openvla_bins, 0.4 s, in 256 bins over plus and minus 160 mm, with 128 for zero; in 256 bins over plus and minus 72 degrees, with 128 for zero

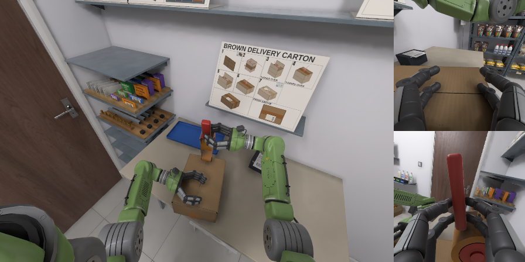R 45 15 663, -97 -17 19, 25 -81 53, 15, tips 18 -16 147, 18 15 147, -18 18 146, -18 -14 146. L 15 253 682, 95 32 -4, -25 66 -71, 75, tips 19 46 147, 18 -45 146, -18 -46 147, -18 45 147. Base. Camera 789, 0 -73 -68

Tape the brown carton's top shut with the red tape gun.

114 165 88 134 130 126 1 128 128 128 128 128 128 128 127 127 128 127 129 128 122 122 128 128 128 152 128 128 128 128 128 128 128 128 128 128 129 127 128 128 128
